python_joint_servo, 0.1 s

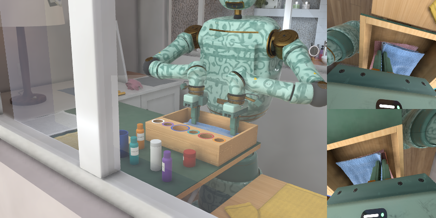R joints 72 11 -83 101 107 -119 38, 384 16 44, 0 0 -100, -100 0 0, 6. L joints 55 47 -62 122 109 -125 19, 382 204 44, -1 0 -100, 100 -1 -1, 4. Torso joints 347. Base. Camera 1484 823 517, -71 -64 -30, -67 74 1
right.servo_j([1.263, 0.185, -1.455, 1.769, 1.872, -2.071, 0.662])
right.gripper.move(0.006)
left.servo_j([0.956, 0.827, -1.077, 2.133, 1.896, -2.177, 0.333])
left.gripper.move(0.004)
torso.move(0.347)
base.move(0.000, 0.000, 0.000)

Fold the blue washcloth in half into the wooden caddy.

right.servo_j([1.262, 0.185, -1.456, 1.770, 1.871, -2.070, 0.663])
right.gripper.move(0.011)
left.servo_j([0.953, 0.830, -1.077, 2.135, 1.894, -2.174, 0.338])
left.gripper.move(0.019)
